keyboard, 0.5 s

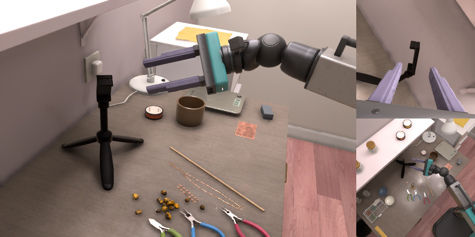R -35 295 682, -95 31 0, -21 -64 74, 55. Camera 564, 5 51 86, 100 -9 0

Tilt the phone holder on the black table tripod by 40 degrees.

esc
